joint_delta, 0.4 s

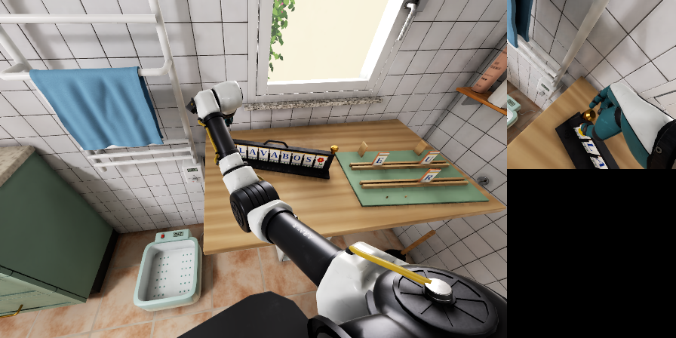R joints 57 -3 65 -8 -83 8, 694 -219 123, 0 -1 -100, 99 -13 0, 22, tips 15 21 125, 15 72 126, 6 44 74, -10 40 66, -22 39 59. Torso joints 328. Base. Camera 91 -40 570, 62 -33 -72, -45 -89 2

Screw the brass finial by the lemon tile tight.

R500500500499500501487t500510500i500491500m500500499r500500500l500500500 B500500500
